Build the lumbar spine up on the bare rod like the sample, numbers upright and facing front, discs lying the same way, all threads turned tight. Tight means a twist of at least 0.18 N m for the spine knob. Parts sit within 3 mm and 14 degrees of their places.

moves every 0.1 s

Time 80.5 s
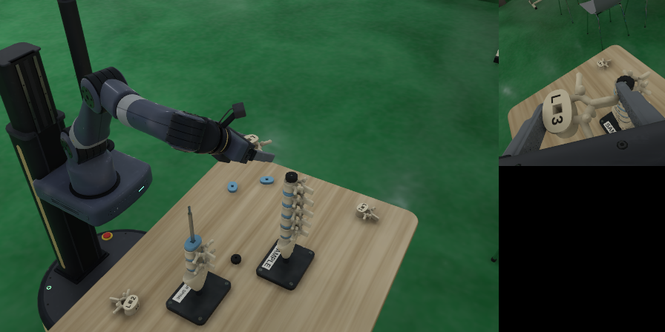C540 R506678481562558553563502422083e411654512

B497476510
B496468513
B495461516
B495454518
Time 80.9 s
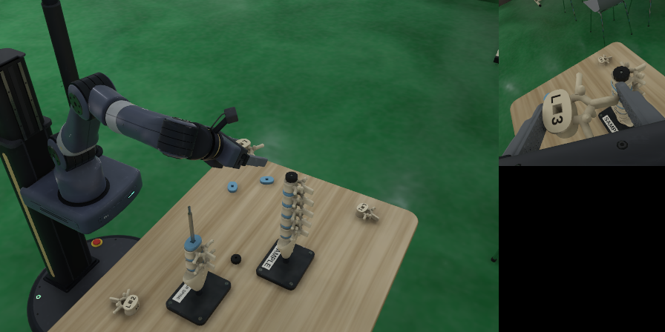C540 R500678476560558555566502425083e405654503

B495449520
B494443523
B493439525
B493435527
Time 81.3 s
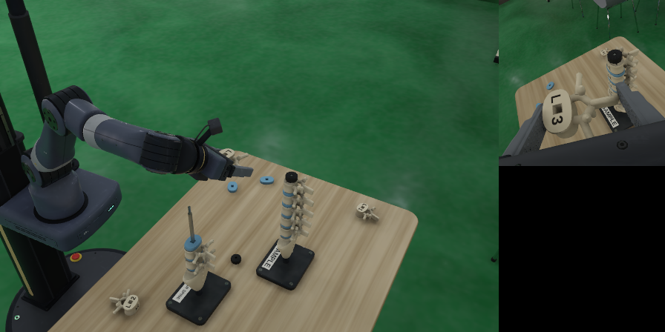C540 R491678466557558559571502430083e394654487

B493432527
B493431527
B493430528
B493431528
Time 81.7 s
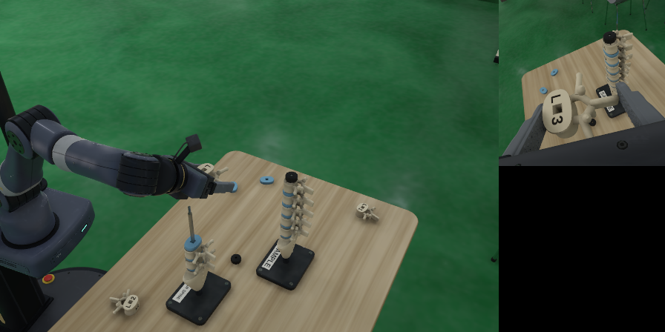C540 R481677453551558564577502436083e382654466

B493432528
B493434527
B493438525
B494442524
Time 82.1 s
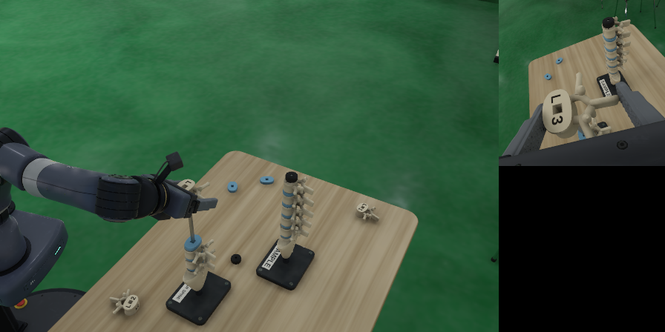C540 R472678440546558568582502442083e373654444

B495447521
B495452519
B495459517
B496465515
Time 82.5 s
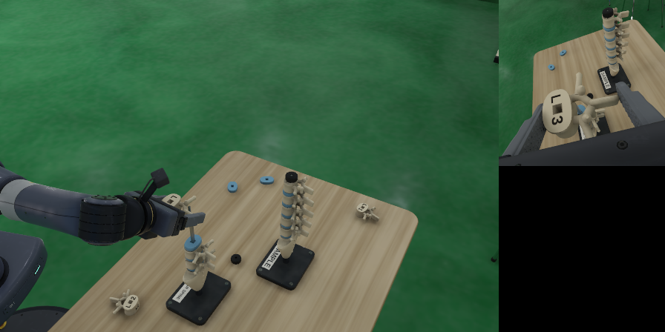C540 R466678430542557570585503447083e367654429

B497473511
B497481507
B498489504
hold
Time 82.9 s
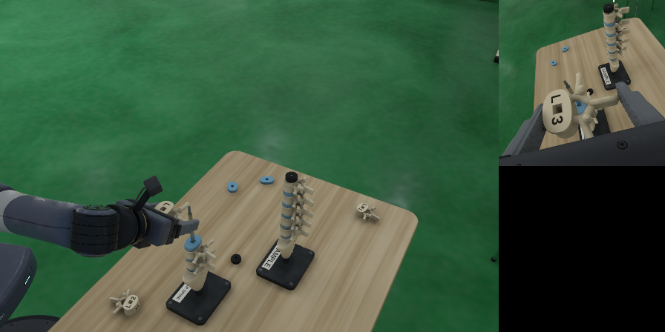C540 R464677425540557571586503450083e365654422

hold
hold
hold
hold
R499509502
